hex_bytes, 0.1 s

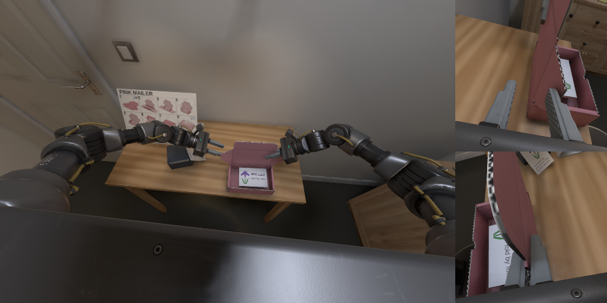R 186 627 383, -78 62 6, 8 0 100, 2. L -32 629 417, 90 42 -8, -9 0 -100, 38. Base. Head 6 57. Camera 1559, 0 84 54, 100 0 0

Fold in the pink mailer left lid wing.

8008008007FB7FE7F2FFF81E83A8398008008008C1800800800800800
